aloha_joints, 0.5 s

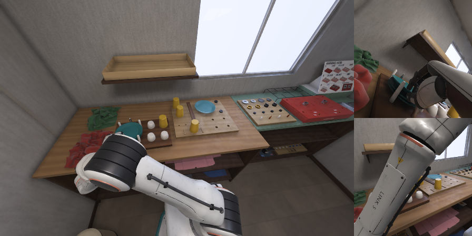R joints -69 44 100 122 -98 -5, 523 448 933, 68 -21 -71, 67 -22 71, 3, tips 21 53 176, 34 77 177, 9 76 176, -15 61 79, -31 60 72. Torso joints 521. Base. Head -8 45. Camera 22 148 1590, 70 -10 -70, -14 -99 0
[-1.209, 0.771, 1.753, 2.131, -1.712, -0.087, 0.02, 0.021, 0.053, 0.176, 0.034, 0.077, 0.177, 0.009, 0.076, 0.176, -0.015, 0.061, 0.079, -0.031, 0.060, 0.072, 0.521, 0.000, 0.000, 0.000, -0.141, 0.780]

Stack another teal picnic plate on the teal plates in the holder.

[-1.229, 0.740, 1.761, 2.158, -1.729, -0.102, 0.07, 0.021, 0.050, 0.176, 0.034, 0.080, 0.177, 0.009, 0.080, 0.176, -0.015, 0.061, 0.079, -0.031, 0.059, 0.072, 0.521, 0.000, 0.000, 0.000, -0.142, 0.779]
